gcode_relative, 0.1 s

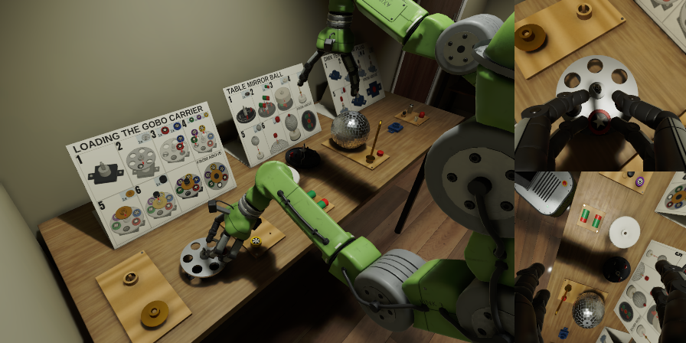R 648 38 369, 0 2 -100, 70 71 1, 126, tips 18 -74 147, 18 74 147, -18 74 147, -18 -74 147. L 452 426 64, 14 52 -84, 97 -26 0, 25, tips 18 21 147, 18 -21 146, -18 -22 147, -18 21 146. Base. Camera -61 517 699, 74 -29 -61, -35 -94 2

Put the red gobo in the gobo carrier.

T2 G91 G1 X0.0 Y0.0 Z0.0 A0.0 B0.0 C0.0 S25.7
T2 M100 (middle) 0.0 1.3 0.5
